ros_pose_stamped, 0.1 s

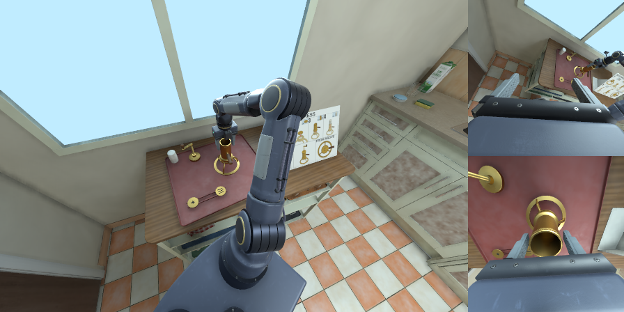R 438 -442 168, 0 0 -100, -38 -92 0, 70. L 324 263 500, 58 -47 -66, -31 -88 36, 110. Base. Head -47 49. Camera 24 -58 732, 45 -48 -76, -73 -68 0
right_pose: {position: {x: 0.4383, y: -0.4415, z: 0.1680}, orientation: {x: -0.981, y: 0.195, z: -0.001, w: 0.000}}
right_gripper: {position: 0.0698}
left_pose: {position: {x: 0.3242, y: 0.2633, z: 0.5004}, orientation: {x: 0.908, y: -0.082, z: 0.342, w: 0.227}}
left_gripper: {position: 0.1100}
base: {forward: 0.0000, left: 0.0000, turn_left: 0.000}
head: {pan: -0.822, tilt: 0.856}

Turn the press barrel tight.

right_pose: {position: {x: 0.4386, y: -0.4413, z: 0.1676}, orientation: {x: -0.985, y: 0.173, z: -0.002, w: 0.000}}
left_pose: {position: {x: 0.3243, y: 0.2634, z: 0.5003}, orientation: {x: 0.908, y: -0.082, z: 0.343, w: 0.227}}
base: {forward: 0.0001, left: -0.0001, turn_left: 0.000}
